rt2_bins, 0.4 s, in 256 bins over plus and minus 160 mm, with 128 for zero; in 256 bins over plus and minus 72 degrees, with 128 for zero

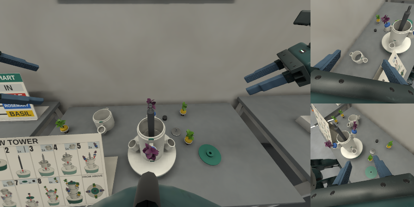R 396 -289 442, 31 59 -74, 88 -47 -1, 58. L 425 322 444, 57 -48 -67, -82 -38 -42, 110. Base. Camera 113 -4 625, 75 -4 -66, -5 -100 0

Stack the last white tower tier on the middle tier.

0 128 128 128 128 128 128 120 128 128 128 128 128 128 0 124 131 126
